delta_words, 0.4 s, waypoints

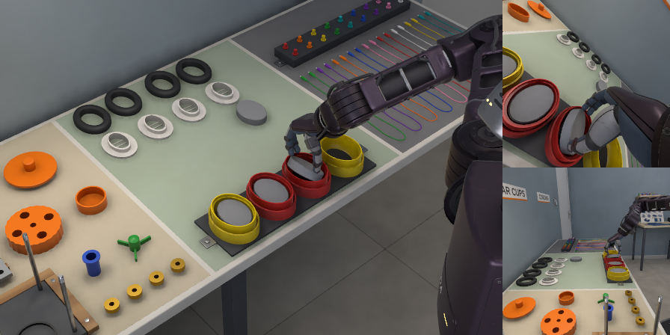R 91 990 1121, 0 100 0, -60 0 80, 52, tips 13 4 105, 20 69 105, 5 68 106, -8 34 55, -18 32 50. Base. Camera 1061, -1 67 74, 100 1 0

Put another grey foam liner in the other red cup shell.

R down 1 close 30t499515500i500484500m500485500r500500500l500501499 B500500500
